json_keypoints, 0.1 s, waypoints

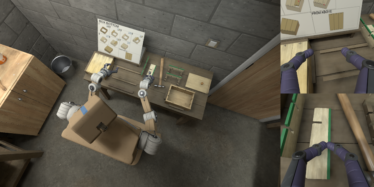R 599 -92 38, 70 -2 -71, -2 -100 0, 0, tips 0 -8 146, 0 4 147. L 519 226 166, 81 -11 -57, -14 -99 0, 59, tips 0 38 146, 0 -38 146. Base. Camera -4 -227 1385, 29 12 -95, 35 -94 -1
{"right": {"points": [514.6, -90.1, 123.2, 599.4, -82.1, 38.1, 599.0, -102.1, 38.2], "thumb": [0.0, -8.4, 145.9], "index": [0.0, 4.3, 146.7]}, "left": {"points": [421.3, 239.6, 234.9, 513.4, 186.5, 166.4, 524.3, 265.1, 166.2], "thumb": [0.0, 38.3, 145.7], "index": [0.0, -37.6, 146.4]}, "base": [0.0, 0.0, 0.000]}

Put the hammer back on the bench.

{"right": {"points": [520.3, -90.1, 110.3, 606.0, -81.6, 26.1, 605.6, -101.6, 26.1], "thumb": [0.0, -5.4, 144.9], "index": [0.0, -1.2, 144.1]}, "left": {"points": [421.4, 240.0, 234.7, 513.4, 186.7, 166.3, 524.5, 265.7, 166.1], "thumb": [0.0, 38.2, 145.8], "index": [0.0, -37.5, 146.5]}, "base": [0.1, 0.5, 0.000]}
